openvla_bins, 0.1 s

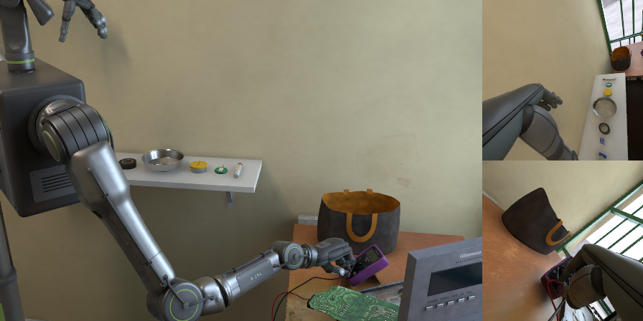R 304 322 1438, 58 71 40, 63 -70 33, 0, tips 13 52 145, 20 67 150, 8 53 75, -12 51 66, -26 50 60. L -510 -404 1600, 0 93 37, -80 22 -55, 114, tips 18 13 147, 25 -124 148, 5 -124 149, -15 -125 145, -33 -123 122. Camera 889, 0 -93 -38

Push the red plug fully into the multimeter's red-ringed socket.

127 128 128 132 136 132 0 128 128 128 128 128 128 128 128 128 128 128 128 128 128 128 128 128 128 128 128 128 255 128 128 128 128 128 128 128 128 128 128 128 128 128 128 128
